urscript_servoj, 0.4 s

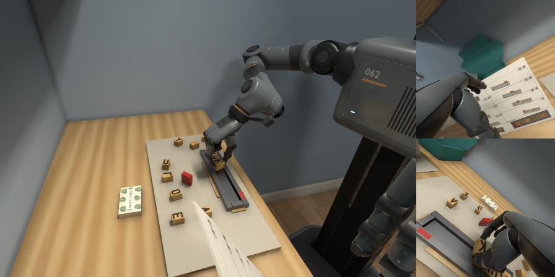R joints 11 79 -35 144 28 -75 80, 460 -237 73, 1 0 -100, 98 -18 0, 14, tips 17 25 123, 25 65 125, 6 44 63, -13 42 57. L joints 60 71 -27 122 71 -97 55, 558 210 340, 0 0 -100, -100 0 0, 96, tips 17 13 122, 29 -106 123, 6 -107 125, -18 -107 121. Torso joints 594. Base. Camera 794 233 509, -45 -72 -53, -86 51 4
servoj([0.1932, 1.3820, -0.6034, 2.5078, 0.4882, -1.3162, 1.3879]) # right
rq_move(219) # right
set_thumb([0.017, 0.025, 0.123]) # right
set_index([0.025, 0.065, 0.125]) # right
set_middle([0.006, 0.044, 0.063]) # right
set_ring([-0.013, 0.042, 0.057]) # right
servoj([1.0525, 1.2424, -0.4751, 2.1206, 1.2371, -1.6861, 0.9651]) # left
rq_move(0) # left
set_thumb([0.017, 0.013, 0.122]) # left
set_index([0.029, -0.106, 0.123]) # left
set_middle([0.006, -0.107, 0.125]) # left
set_ring([-0.018, -0.107, 0.121]) # left
set_torso([0.594])
set_base([0.000, 0.000, 0.0000])

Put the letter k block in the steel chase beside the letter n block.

servoj([0.2519, 1.1625, -0.6950, 2.4902, 0.3499, -1.6738, 1.6007]) # right
rq_move(255) # right
set_thumb([0.019, 0.035, 0.121]) # right
set_index([0.024, 0.055, 0.123]) # right
set_ring([-0.013, 0.041, 0.058]) # right
servoj([1.0530, 1.2420, -0.4763, 2.1226, 1.2356, -1.6868, 0.9670]) # left
